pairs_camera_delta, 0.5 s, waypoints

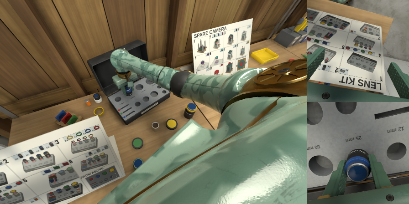R -136 -63 750, 0 57 82, -78 51 -35, 37. L -414 193 253, 0 58 81, -91 34 -24, 110. Base. Head -42 55. Camera 1445, 0 -57 -82

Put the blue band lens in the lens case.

R: position x=-1 y=+7 z=+11 rotation rx=+0.0 ry=+0.0 rz=+0.0 grip=-10 | L: position x=+0 y=+0 z=+0 rotation rx=-0.2 ry=-0.1 rz=-0.2 | base forward=+0 left=+0 turn_left=+0.0 | head pan=+0.1 tilt=-0.1
